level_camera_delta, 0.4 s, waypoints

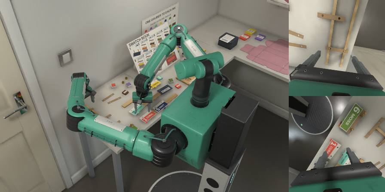R -13 1162 1144, 0 100 -1, -100 0 -2, 64. L -361 1185 1202, 1 100 1, -68 1 -73, 106. Base. Camera 2055, 0 68 74, 100 0 0

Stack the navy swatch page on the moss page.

R560510556500550499500 L500500500500500500500 B500500500
